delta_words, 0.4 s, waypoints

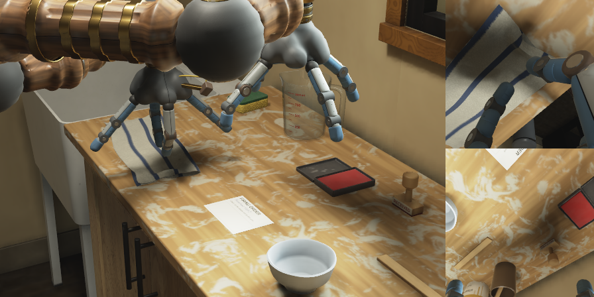R 124 518 1274, 0 100 0, 89 0 46, 195, tips 0 -136 159, 138 0 162, 0 138 162, -138 0 162. L -134 663 1471, 0 100 0, 33 0 -95, 29, tips 0 24 179, 146 0 158, 0 -24 179, -146 0 157. Camera 1635, 0 42 91, 100 1 0

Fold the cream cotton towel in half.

R right 0t500500500i500500500m500501500r500500500 L left 1 down 50 near 2 tipaway 0 open 8t500504500i500500500m500496500r500500500
